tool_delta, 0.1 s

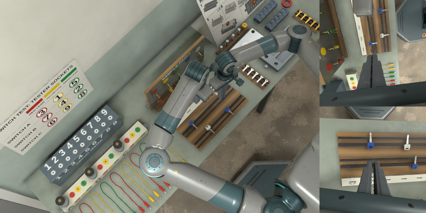R 148 1706 675, -1 99 -17, -79 -11 -60, 6. L 26 1491 574, 0 100 0, 71 0 -70, 1. Base. Camera 1813, -8 94 34, 100 8 0

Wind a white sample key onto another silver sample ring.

R507505450475527525494 L500500500500500500499 B500500500
